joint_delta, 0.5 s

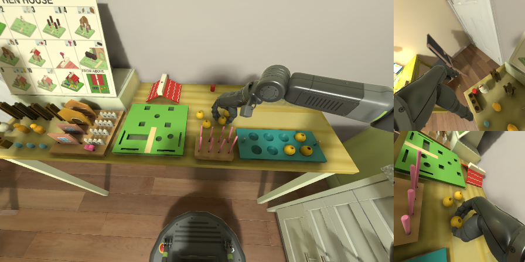R joints 102 44 -97 106 85 -48 8, 516 -87 824, 0 0 -100, 56 83 0, 28, tips 15 25 124, 24 68 126, 6 68 126, -9 40 64, -21 39 58. L joints 122 84 -93 74 51 -95 68, 417 723 957, 0 0 -100, -8 -100 0, 96, tips 15 12 123, 21 -106 124, 4 -106 125, -13 -107 122, -28 -104 102. Torso joints 174. Base. Camera 161 4 1243, 58 2 -82, 2 -100 0

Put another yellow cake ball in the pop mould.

R537560530552547453483484t501505499i499497500m500498499r499501497l500501497 L501501500501500499500500 B500500500
